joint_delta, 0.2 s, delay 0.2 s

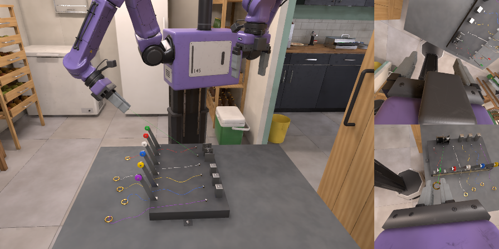R joints 162 12 -66 132 71 -87 28, 262 -396 1042, 33 64 -70, 94 -29 17, 21. L joints 155 5 49 94 3 -88 77, 424 -4 1181, 0 0 -100, 0 -100 0, 94. Torso joints 787. Base. Camera 1078 -482 1376, -83 33 -45, 36 93 2

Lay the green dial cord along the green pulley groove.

R469516495493517497470496 L499499500499500500500500 B500500500
